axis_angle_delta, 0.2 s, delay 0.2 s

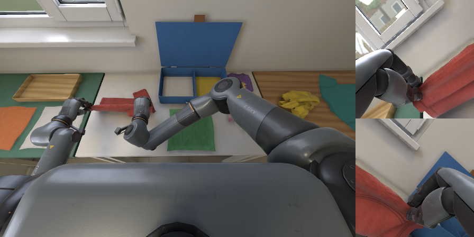R 459 174 105, 58 0 -82, 82 1 58, 0, tips 16 37 124, 24 52 125, 6 54 126, -13 47 121. L 451 464 103, 57 2 -82, -82 -1 -57, 0, tips 16 -40 124, 24 -54 126, 6 -53 125, -13 -48 121. Base. Head 0 63. Camera 113 0 625, 45 0 -89, 0 -100 0

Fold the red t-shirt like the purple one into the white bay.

right position: -2.9 -0.1 -3.0; rotation: -0.77 0.59 -0.24 0.1; thumb: 0.4 3.3 -1.5; index: -0.2 -2.1 -0.9; middle: 0.0 -1.1 -0.6; ring: 0.0 0.0 0.0
left position: -3.0 0.0 -3.0; rotation: -0.53 0.72 -0.44 0.1; thumb: 0.6 -3.4 -1.6; index: -0.2 2.2 -1.0; middle: 0.0 1.1 -0.5; ring: 0.0 -0.1 0.0
base: 0.0 0.0 0.0
